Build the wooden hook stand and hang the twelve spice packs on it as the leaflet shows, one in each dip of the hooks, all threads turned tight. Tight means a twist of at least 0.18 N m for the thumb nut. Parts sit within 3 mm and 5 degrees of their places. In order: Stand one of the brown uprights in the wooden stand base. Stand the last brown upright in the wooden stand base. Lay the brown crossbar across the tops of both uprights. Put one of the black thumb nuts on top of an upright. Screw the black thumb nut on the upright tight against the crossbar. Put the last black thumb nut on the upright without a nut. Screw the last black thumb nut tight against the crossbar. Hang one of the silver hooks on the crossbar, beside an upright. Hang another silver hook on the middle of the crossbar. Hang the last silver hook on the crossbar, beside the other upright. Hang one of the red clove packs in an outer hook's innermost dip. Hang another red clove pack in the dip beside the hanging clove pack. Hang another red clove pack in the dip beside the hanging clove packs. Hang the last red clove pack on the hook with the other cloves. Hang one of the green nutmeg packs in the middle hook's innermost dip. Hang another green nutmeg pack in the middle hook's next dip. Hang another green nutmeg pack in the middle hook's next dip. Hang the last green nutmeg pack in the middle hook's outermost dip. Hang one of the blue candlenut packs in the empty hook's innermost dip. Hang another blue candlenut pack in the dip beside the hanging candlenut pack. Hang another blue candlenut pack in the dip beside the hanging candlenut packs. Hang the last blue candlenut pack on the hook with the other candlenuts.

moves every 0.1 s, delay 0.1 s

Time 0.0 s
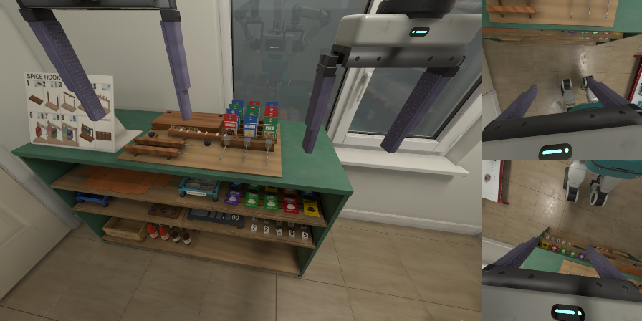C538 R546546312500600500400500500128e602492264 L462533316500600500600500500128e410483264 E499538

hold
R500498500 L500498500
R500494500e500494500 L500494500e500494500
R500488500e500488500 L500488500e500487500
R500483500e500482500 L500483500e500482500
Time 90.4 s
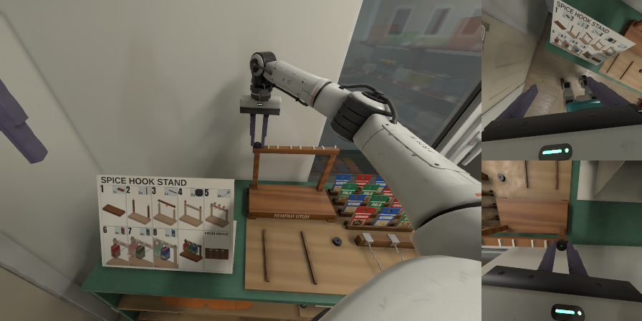C536 R517588392500600500404500527026e559537332 L424534286500600500587500549128e404484216 E470536

R500500500500553500500
R500500500500553500500
R500500500500554501500
R500500500500550501500
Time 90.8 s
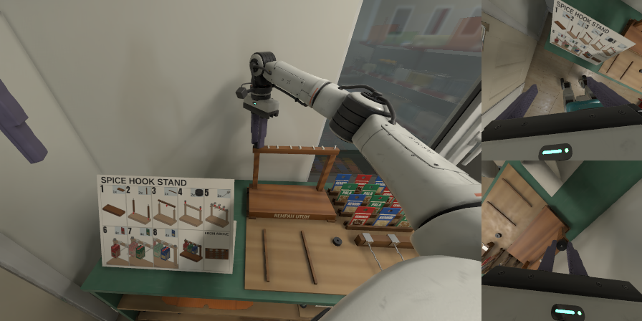C536 R517588392500600500453500588026e559537332 L424534286500600500587500549128e404484216 E470536

R500500500500532500500
hold
hold
hold
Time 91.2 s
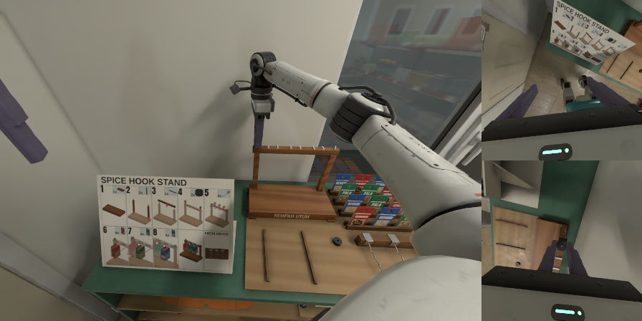C536 R517588392500600500498500600026e559537332 L424534286500600500587500549128e404484216 E470536

R500500500500501500510
R500500500500501500509
hold
hold
hold
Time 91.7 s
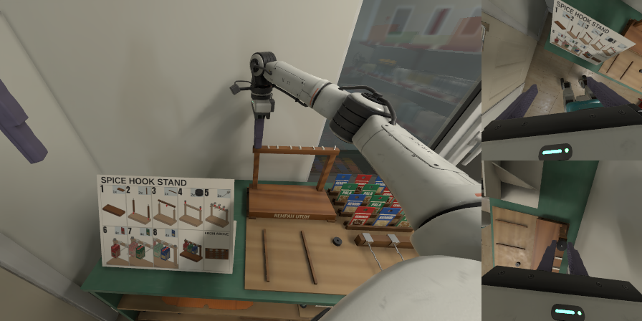C536 R517588392500600500499500600036e559537332 L424534286500600500587500549128e404484216 E470536

hold
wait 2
R500493500
R501487500500500500505
R504484496500499500500
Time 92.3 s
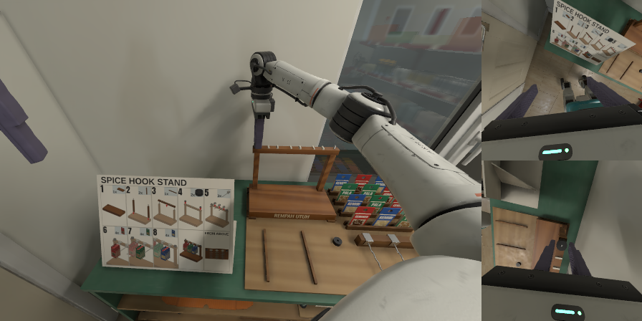C536 R517587392500600500499500600035e559537332 L424534286500600500587500549128e404484216 E470536

R510484491500496500500
R520491483500492500500e533498496
R530501475500489500500e549503492
R536506469500487500500e556509487
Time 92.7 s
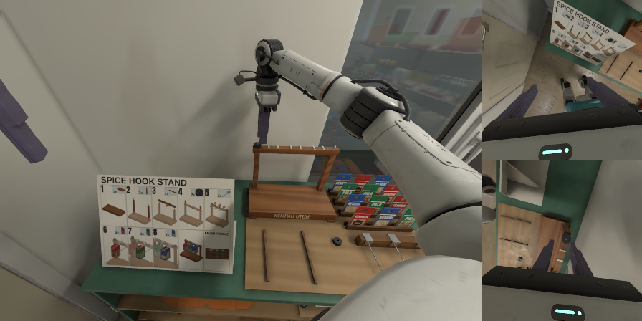C536 R522581388500600500493500600040e566534331 L424534286500600500587500549128e405484216 E470536

R539506466499485500500
R540507465499485500500
R540509465499484500500
R539514466499484500500
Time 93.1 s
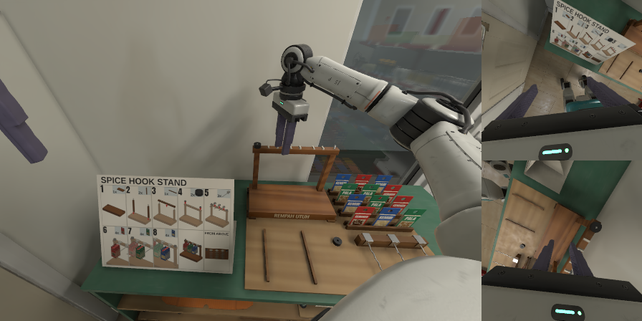C536 R536583375500600501474499597040e590539323 L424534286500600500587500549128e404484216 E470536

R537520468498484500500
R535527470498484500500
R532532472499484500500
R530536474499484499500
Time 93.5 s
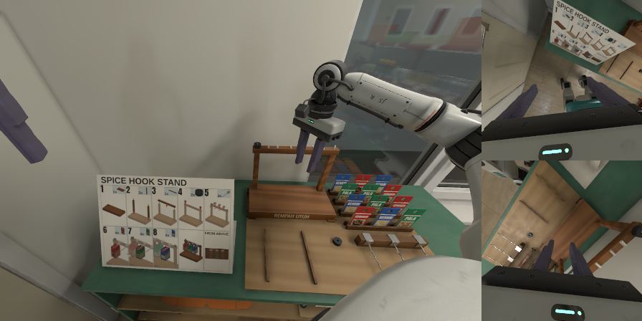C536 R554592359500600501449499586040e609543310 L424534286500600500587500549128e404484216 E470536

R528538476499484499500
R526539477499485500500
R526539478500485500500
R527540477500485500500
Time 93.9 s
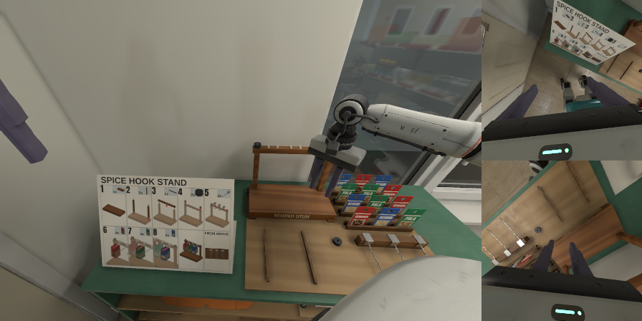C536 R566608348500600500430500572040e620544296 L424534286500600500587500549128e404484216 E470536

R526540477499485500500e515499472
R526539477500485500500
R526538478500485500500
R522537481500487500500
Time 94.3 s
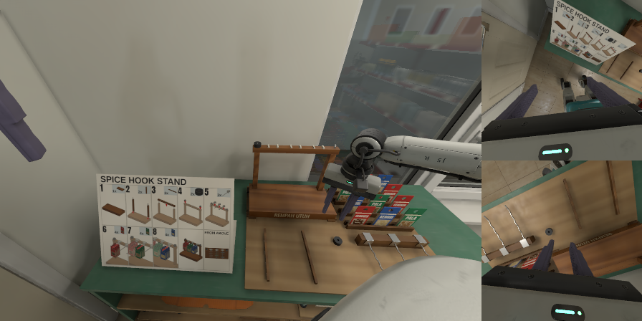C536 R576623339500600500417500556040e626542283 L424533286500600500587500549128e405484216 E470536

R517535486500491500500
R510527492500495500500
R504517497
R501508499
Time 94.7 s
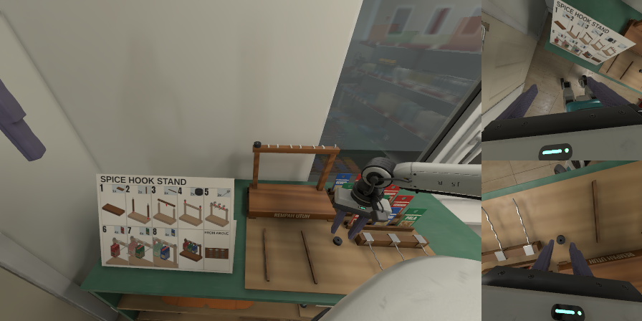C536 R585640332500600500408500540040e628539279 L424533286500600500587500549128e405484216 E470536

hold
hold
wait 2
R500503500
R500508500
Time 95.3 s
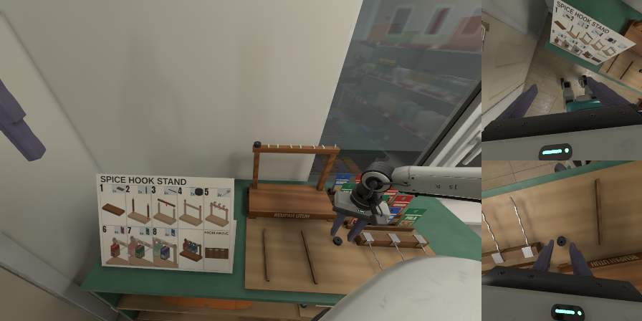C536 R586642331500600500408500540040e628540279 L424533286500600500587500549128e405484216 E470536

R500515500
R501518500
R501515500
R500510500
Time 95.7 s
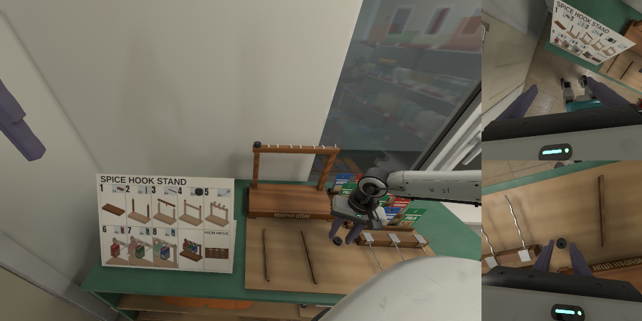C536 R586647331500600500408500540040e627540282 L424533286500600500587500549128e405484216 E470536

hold
R500501500
R500500500500500500475
hold
R500501500
